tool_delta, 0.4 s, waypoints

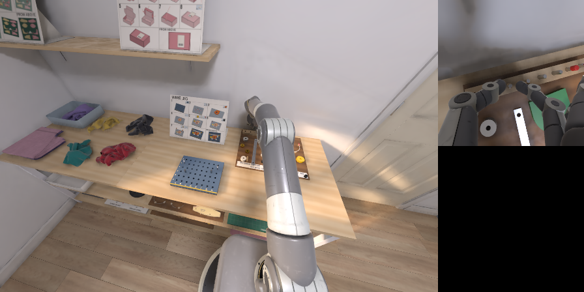R 278 682 834, 30 88 37, 86 -8 -50, 17, tips 0 -22 175, 30 123 158, 0 19 178, -30 122 159. Base. Camera 758, 0 72 69, 100 0 0

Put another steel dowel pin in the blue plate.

R491499515500500500499t500500500i500502498m500500500r500504496 B500500500
